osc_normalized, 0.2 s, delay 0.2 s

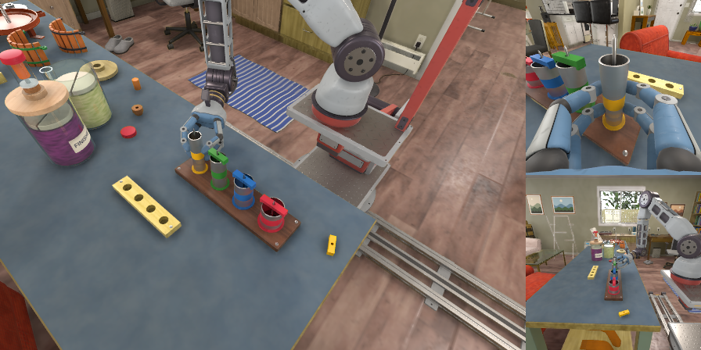R 715 -176 81, 83 47 -29, 50 -87 2, 24, tips 19 -19 146, 18 21 147, -18 20 146, -18 -20 146. Camera 1034 262 623, -52 -37 -77, -64 77 6

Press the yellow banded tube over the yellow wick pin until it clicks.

[0.000, -0.001, -0.029, 0.000, 0.000, 0.000, 0.85, -0.003, -0.005, 0.008, 0.006, -0.005, 0.003, 0.006, -0.001, -0.006, 0.006, -0.004, 0.010]
